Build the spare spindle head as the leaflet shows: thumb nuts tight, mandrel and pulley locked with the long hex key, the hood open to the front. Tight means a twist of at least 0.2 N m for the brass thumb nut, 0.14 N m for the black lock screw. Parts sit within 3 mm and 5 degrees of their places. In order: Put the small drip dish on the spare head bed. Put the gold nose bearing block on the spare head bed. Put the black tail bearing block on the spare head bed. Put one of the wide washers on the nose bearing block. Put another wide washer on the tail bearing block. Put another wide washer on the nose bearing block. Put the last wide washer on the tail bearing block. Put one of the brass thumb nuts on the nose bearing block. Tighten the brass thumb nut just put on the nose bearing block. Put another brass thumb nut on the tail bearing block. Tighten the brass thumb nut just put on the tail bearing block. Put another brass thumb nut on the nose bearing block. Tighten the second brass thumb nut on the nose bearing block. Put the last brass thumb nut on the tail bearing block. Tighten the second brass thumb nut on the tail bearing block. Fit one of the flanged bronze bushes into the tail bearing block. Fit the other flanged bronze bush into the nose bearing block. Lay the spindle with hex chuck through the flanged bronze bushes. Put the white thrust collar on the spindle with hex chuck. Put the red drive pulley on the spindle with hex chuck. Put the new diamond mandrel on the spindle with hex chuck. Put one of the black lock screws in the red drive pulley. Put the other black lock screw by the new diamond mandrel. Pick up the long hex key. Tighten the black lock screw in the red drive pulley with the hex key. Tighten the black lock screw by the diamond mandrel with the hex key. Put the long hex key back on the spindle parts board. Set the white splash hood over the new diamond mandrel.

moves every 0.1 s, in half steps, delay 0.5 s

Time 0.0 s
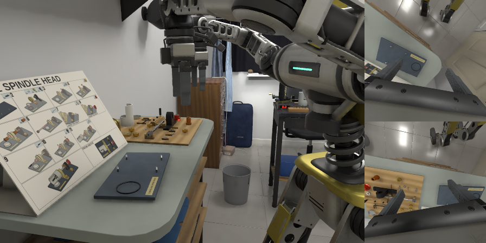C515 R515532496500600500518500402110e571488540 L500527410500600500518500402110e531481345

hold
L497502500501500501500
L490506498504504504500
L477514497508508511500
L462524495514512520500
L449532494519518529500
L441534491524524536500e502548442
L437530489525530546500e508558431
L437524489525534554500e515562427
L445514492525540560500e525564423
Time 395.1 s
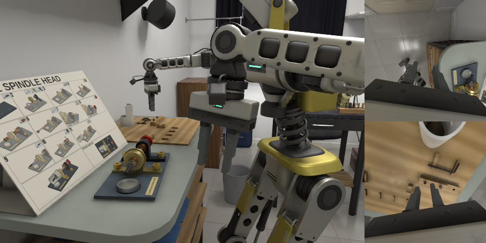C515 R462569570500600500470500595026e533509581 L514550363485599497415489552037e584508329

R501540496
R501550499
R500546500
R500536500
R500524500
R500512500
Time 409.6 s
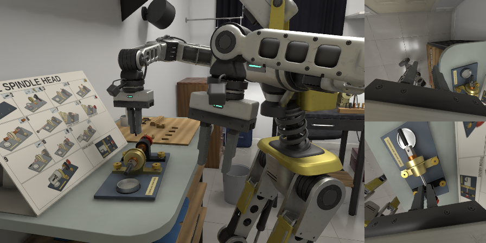C515 R464559445500600500403499526008e486497514 L514550363485599497415489552037e584507329

R499532501
hold
hold
hold
R499500501
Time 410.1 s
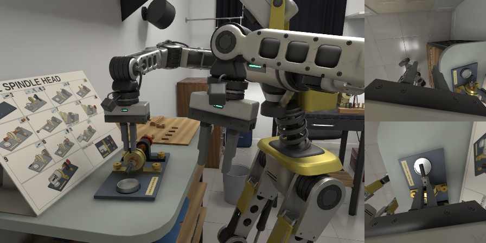C515 R464565421499600500400499508008e488502489 L514550362485599497415489552037e584507329

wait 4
R500504497
R500506497
hold
hold
hold
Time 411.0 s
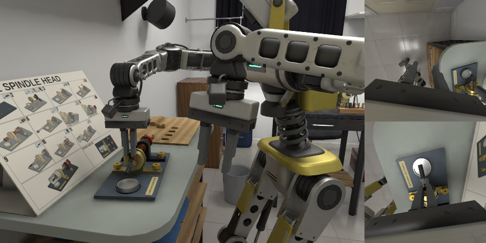C515 R464567421499600500400499509008e488504489 L514550363485599497415489552037e584507329

R501502499
R501504499
R501506499
R500506500
R500504500
R500504500
R500504500
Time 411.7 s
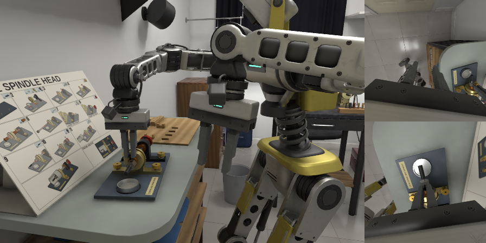C515 R464568421499600500400499509008e488505489 L514550363485599497415489552037e584507329

R500506500
hold
R500502500
hold
hold
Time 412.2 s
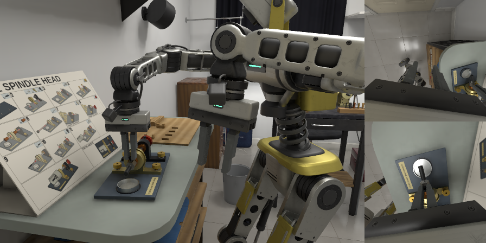C515 R464569421499600500400499509008e488505488 L514550363485599497415489552037e584507329

R500502500501500499510
R500502500501500499508
hold
hold
R500482500
R500454500
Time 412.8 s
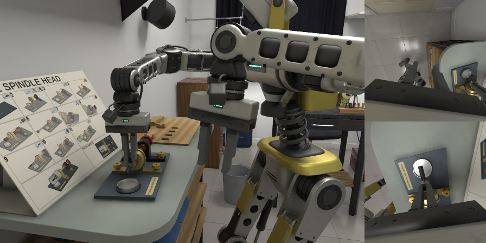C515 R464570421499600500400499509009e488506488 L514550363485599497415489552037e584507329

R497438520497500500505
R496442554496502501500
R493462588494502500500e484464599
R491488606494502500500e488482617
R491504614494502500500e495498624
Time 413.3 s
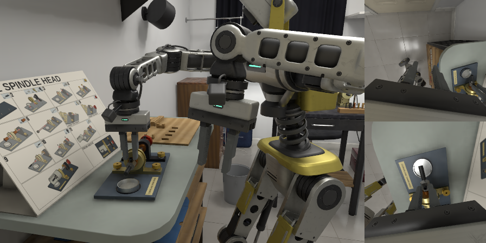C515 R464568421500600500400500509016e488505488 L514550363485599497415489552037e584507329

R491510617494504500500e507504627
R491510617493504501500e515506619
R493510616493502501500e525508615
R490510616494502500500
R491510617494502500500
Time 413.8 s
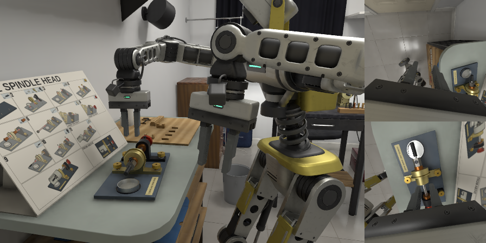C515 R462558440499600496401499510021e486497507 L514550363485599497415489552037e584508329

R491510617493504498500
R491510614493504501500
R491510614493502501500
R491508617494502500500
R491508617494504500500
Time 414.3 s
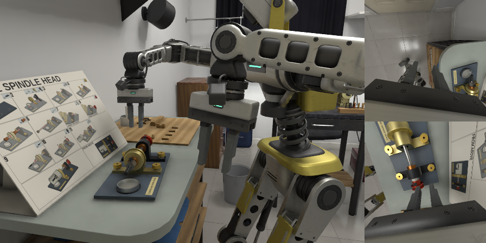C515 R460561471498599489401499513021e491499539 L514550363485599497415489552037e584508329

R490510616494504500500
R490510616493502501500e564508549
R491510617493502501500
R493508616494504500500
R491510614494504500500
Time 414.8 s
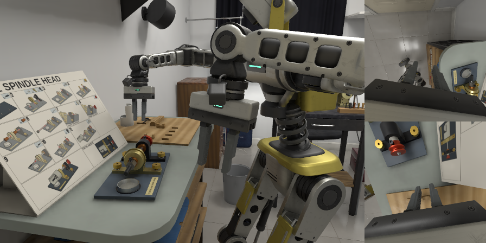C515 R458563499497598483401499515021e506505564 L514550363485599497415489552037e584508329

R490510616493502501500
R490510616493502501500
R491510617494502500500
R490508616496502501500
R491508614494504503500
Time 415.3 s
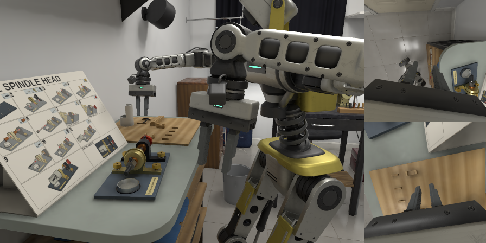C515 R456565531495597477402500518021e522508576 L514550363485599497415489552037e584508329

R493510613493504501500
R493516593
R492526558499500501500e475500488
R495526527e485500493
Re493502496
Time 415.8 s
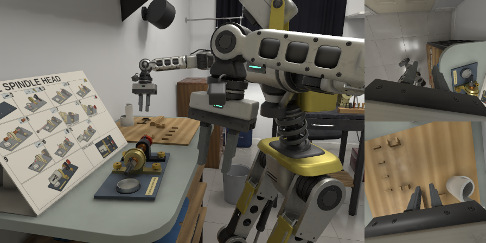C515 R453568565494595470402500521021e528510580 L514550363485599497415489552037e584508329

R499504501500502500500
hold
R500500500500500500500
hold
hold
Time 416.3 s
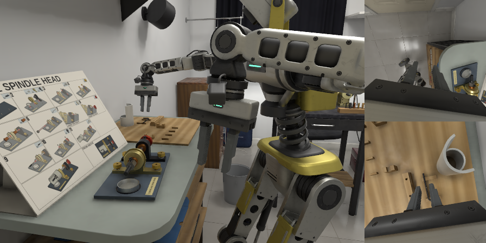C515 R452573582493594467402500522021e523511577 L514550363485599497415489552037e584507329

hold
R500520494
R502538490
R502548490
R500546492
R499538493
R499524496
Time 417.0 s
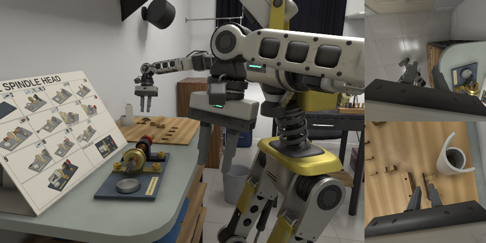C515 R451574582492594467403500522021e523511577 L514550363485599497415489552037e584507329

R499512499
hold
R500500500
R500500500500500500479
hold
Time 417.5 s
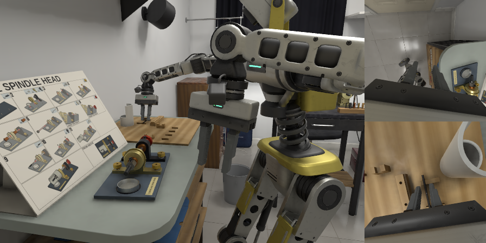C515 R451585579493594467402500522021e522514576 L514550363485599497415489552037e584507329

hold
hold
hold
hold
hold
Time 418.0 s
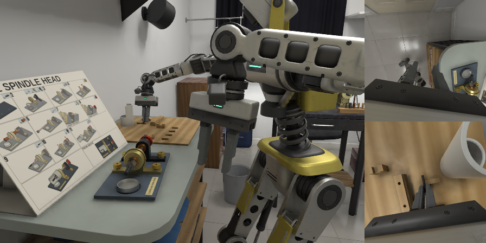C515 R451586579492594467403500522005e522514576 L514550363485599497415489552037e584507329

hold
R500472500
R500444500
R501438501
R500450500
R500470500
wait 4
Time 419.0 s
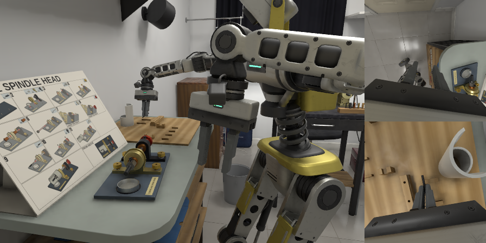C515 R451577579492594467402500522005e524512577 L514550363485599497415489552037e584507329

B500500499
B500500490
B500500475
R501500504 L499500501 B500500465
B500500469
B500500484
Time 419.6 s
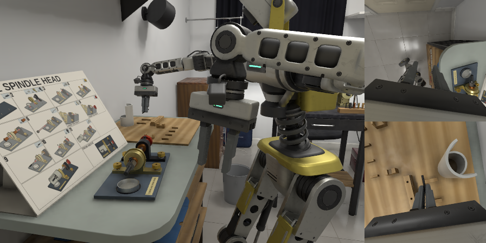C515 R452573579492594467403500522005e524511578 L514550363485599497415489552037e584507329

R499500496 L501500499
hold
hold
L500500500
hold
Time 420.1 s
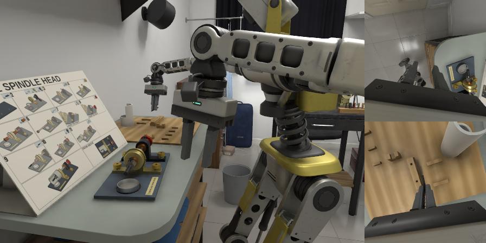C515 R463573591489594467405500531005e534511582 L506550369485599498420489559037e573507329

hold
R499496470493514493500
R495492438485530484500 L499500504500500500483
R492488405478546477500 L490498521499506501500
R490488387474554473500 L478494546499512504500
R489488380472558468500 L465492573496518507500
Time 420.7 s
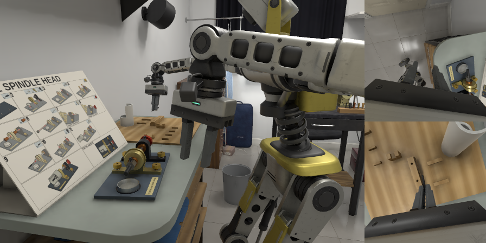C515 R463573591490594468405500531005e535511582 L506550369485599498420489559037e572507329

R488486378471560467500 L456490593496522510500
R488484378471558464500 L450490601496524510500
R491484378472556463500 L452488603496524510500e398478541
R490486381474554461500 L450488604496524510500e399472554
R490486387474550461500e479498493 L450488604496526510500
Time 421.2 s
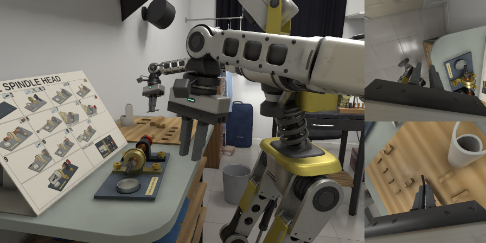C515 R461571569492589455423524560005e536511583 L503549376483599498424488564020e568507330

R490488401476542464500e476498490 L450488604496526510500
R490486412478536466500e478498488 L450488604494526511500
R492486405477538461500e473500487 L450488604494524511500
R490486392475542454500 L450488604497524511500
R489484382474544450500 L450488604497526511500
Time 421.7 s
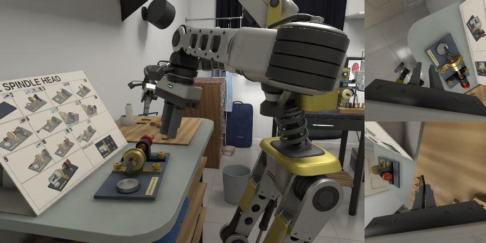C515 R458567540493579439469556577005e533512581 L491547400475597498439486578020e541501339

R491484378474542447500 L450488604496526510500
R489482380473540446500 L452488605496526510500
R488482381474538444500 L450488604496526510500
R489484382474536444500 L450488601494524511500
R490484390474534447500e453504457 L453490595497524511500
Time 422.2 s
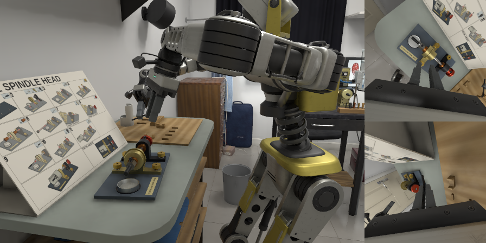C515 R455563510494565424526574562005e525511578 L477543431465594501462485591020e519497360

R491488414478526457500 L462504570497518508500
R492490440485518470500 L470516538499510504500
R496494470493510484500 L483516514
R499498490
L500500500501500501500
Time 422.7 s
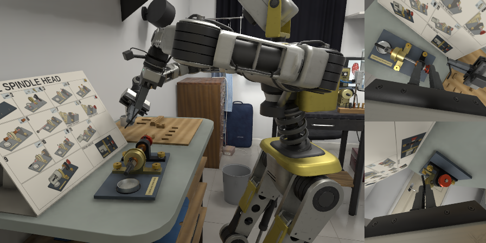C515 R452559478494548413577558526005e513513568 L464540459458591505486488598020e508495384

hold
hold
hold
hold
L493516501
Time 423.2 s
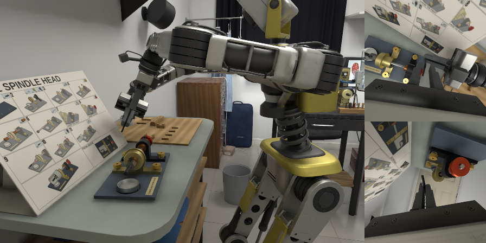C515 R451557467492541409589544512005e507514562 L459543466456589507493489599020e505497394

L484530501501500501500
L480538503
L480536503
L486532503
L489522503
L494512500
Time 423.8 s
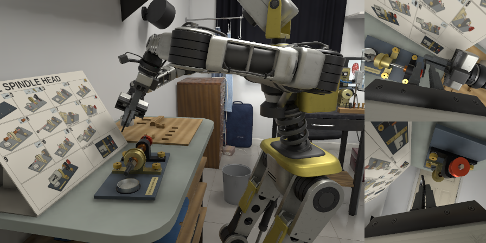C515 R451557467492542409589544512005e507514562 L458545466455589507493488599020e505497394

hold
hold
L500500500500500500480
hold
hold
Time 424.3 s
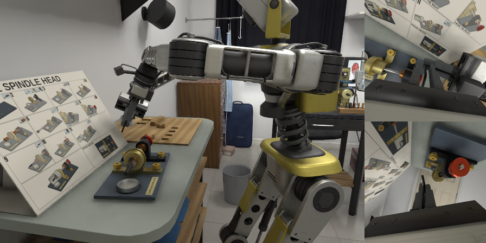C515 R451557467492542409589544512005e507514562 L453552467455589508493488599020e504502395

L500500500
hold
hold
hold
hold
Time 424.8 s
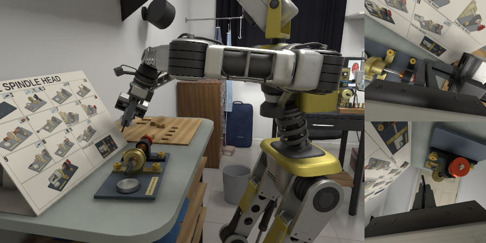C515 R451557467492542409589544512005e507514562 L453553467455589508493488599004e504503395

R500500500500500500513
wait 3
R501494513
R504484535
R519488548506508489540 L506496500506486494500
R542508543516518471540 L513492499512462486500
R562530526526528455531 L520488497517444478500
R569544508530532448500 L524486496520434475500
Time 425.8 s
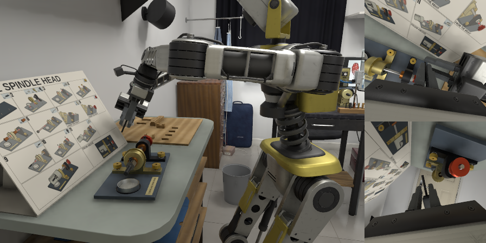C515 R451557467492542409589544512018e507514562 L453553467455589508493488599004e504503396

R558550499526528455500 L526484495519428473500e500494514
R537550498516518471500 L525484498517426472500e501488516
R518538502507508485500 L524484499515424475500e500492520
R507520502 L524484499510424476500
R501504499501500499500 L525484498509424475500
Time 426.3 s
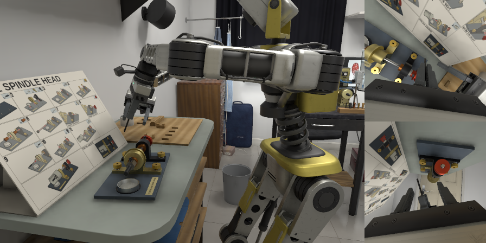C515 R457557476491550414595530507060e514507569 L455552467460592505474483595004e504503397

L525484498506422475500
L523498498505434479500
L514520500503456486500
L507528499502476493500
hold
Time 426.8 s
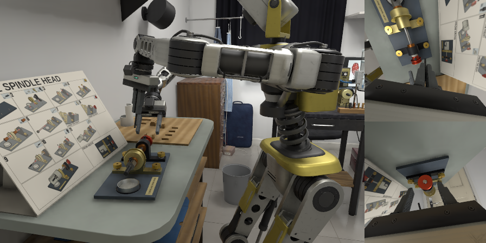C515 R468569476493565425600502492060e513500567 L462547466483599500414485548004e504501402

L500504500500498500500
L500500500
hold
hold
hold
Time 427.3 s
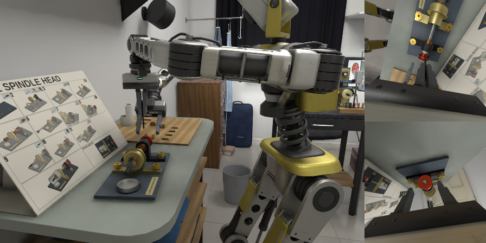C515 R468568476493566425600502492060e513500567 L467548466500600500400500500004e504503404

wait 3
R499510487
R499522476
R498528469
R496528470
R498522475
R499516482
hold
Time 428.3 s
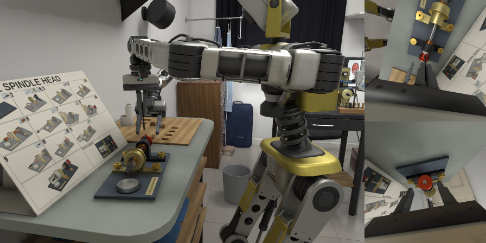C515 R468569475493566425600502492060e512500566 L467549466500600500400500499004e504503404

R500502497
hold
R500500500500500500476
hold
hold
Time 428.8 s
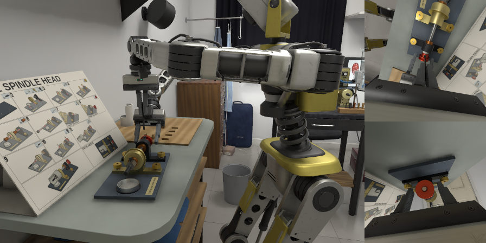C515 R468576468493566425600502492060e506503561 L467549466500600500400500499004e504503404

hold
hold
R500500500500500500490
hold
hold
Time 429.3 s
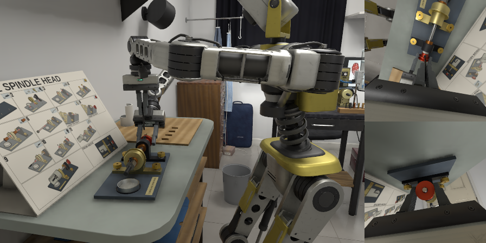C515 R467576468493566425600502492043e506503560 L467549466500600500400500499004e504503404

L500512500
L501526499
L501528499
L500520500
L500514500
L500510500
L500508500
L500508500500508500500
L500508500500548500500
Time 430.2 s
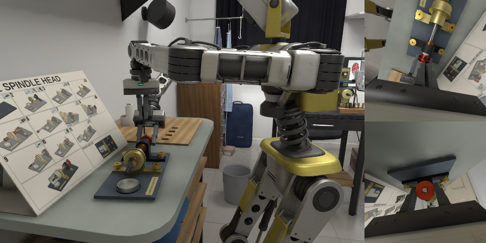C515 R467576468493566425600502492043e506503560 L467553465500600500400500499004e504505403

L500508500499590499500
L500502500499610499500
L500502500500616500500
L500502500500618500500
L500502500500618500500
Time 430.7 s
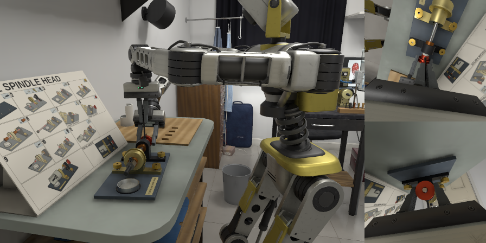C515 R467576468493566425600502492043e506503560 L467555466500600500400500501004e504506403

L499502501500616500500
L499502501500616500500
L500502500500616500500
L500502500501618501500
L500502500500618500500
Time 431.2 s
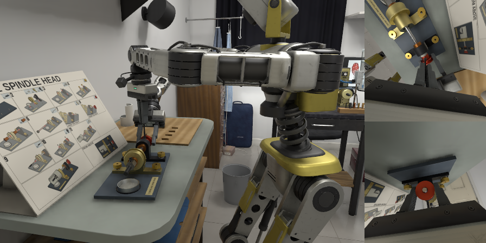C515 R467576467493566425600502492043e506503560 L467556466500600500434500575004e504507404

L500502503500616500500
L501502501500616500500
L501502501500616500500
L501502501500616500500
L501502501500618500500
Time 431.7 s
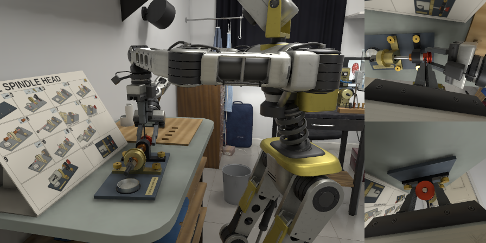C515 R467576467493565425600502492043e506503560 L467556466500600500544500590004e504507404

L501502501501618499500
L500502500501616499500
L500502500500616500500
L503502500500616500500
L501502499500616500500
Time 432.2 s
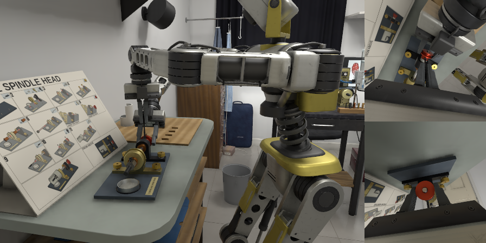C515 R467576468493566425600502492043e506503560 L467556466500600500599500516004e504507404

L501502499500616500500
L500502500499616499500
L500502500499616499500
L501502499500616500500
L501502499500610500500
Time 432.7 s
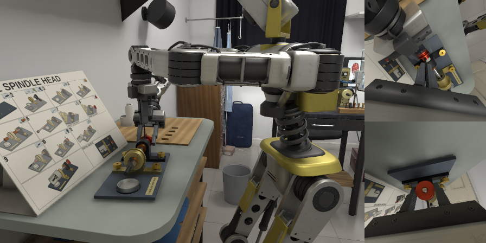C515 R467576468493566425600502492043e506503560 L468556466500600500553500415004e504507404

L500502500499570499500
L500502500499526499500
hold
hold
L500492500500494500500
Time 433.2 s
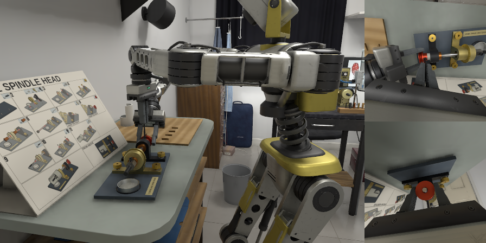C515 R467576468493566425600502492043e506503560 L468556466500600500461500408004e504507403

L500484500500482500500
L500484500500442500500
L501494501500404500500
L501500501500386500500
L500500500500382500500
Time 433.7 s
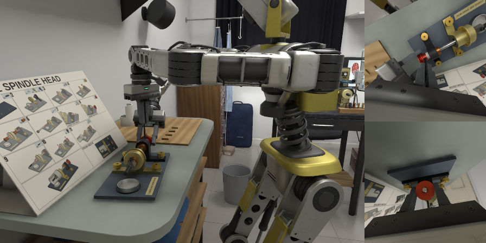C515 R467576467493566425600502492043e506503560 L468556466500600500427500432004e504507403

L500500500500380500500
L500500500500380500500
L500500503500382500500
L499500501500382500500
L500500500500382500500
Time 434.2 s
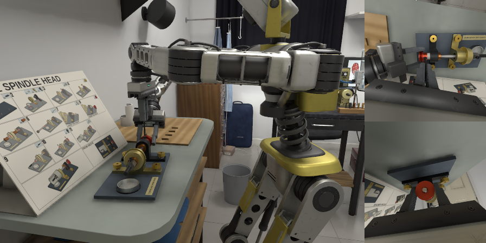C515 R467576468493566425600502492043e506503560 L468554466500600500479500402004e504506404

L500500500501380501500e499506499
L499500499501380501500
L499500499500380500500
L499500499500382500500
L500500500500382500500
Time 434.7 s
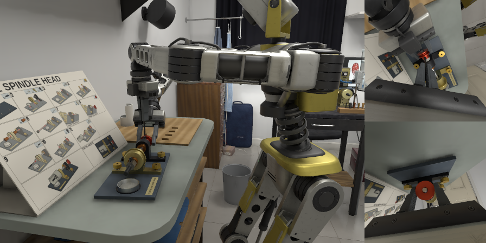C515 R467576468493566425600502492043e506503560 L468554466500600500570500428004e504505404

L500500500500380500500
L500500500500380500500
L500500500500380500500
L500500500500382500500
L499500499500382500500
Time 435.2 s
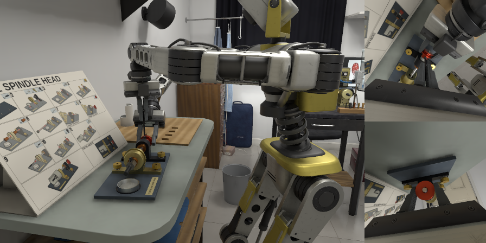C515 R467576468493566425600502492043e506503560 L467554466500600500592500539004e504506404

L499500499500380500500
L501500499500380500500
L501500499500380500500
L500498500500382500500
L500500500500390500500
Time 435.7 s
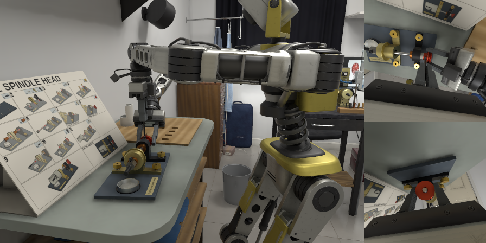C515 R467576468493566425600502492043e506503560 L467554466500600500508500600004e504505404

L501506501500430500500
L503510500500472500500
L501510499
L499510499500508500500
L499508499500550500500
